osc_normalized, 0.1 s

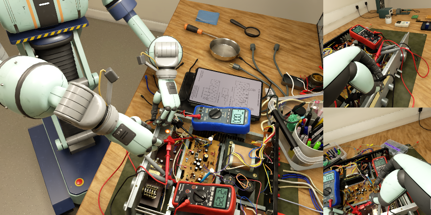R 714 93 313, -32 59 -74, 94 28 -19, 12, tips 15 28 124, 15 65 125, 6 43 74, -10 40 66. L 576 182 161, 2 -39 -92, -100 -4 0, 6, tips 15 -35 124, 23 -54 125, 6 -57 125, -10 -42 56. Camera 1066 -112 879, -55 35 -75, 49 87 5

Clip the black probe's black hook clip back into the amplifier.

[0.000, 0.000, 0.000, 0.000, 0.000, 0.000, 0.77, 0.000, 0.000, 0.000, 0.000, 0.000, 0.000, 0.000, 0.000, 0.000, 0.000, 0.000, 0.000, -0.003, -0.011, 0.007, 0.024, 0.020, 0.000, 1.00, 0.000, 0.000, 0.000, 0.000, 0.001, 0.006, 0.000, 0.000, 0.000, 0.000, 0.000, 0.000]
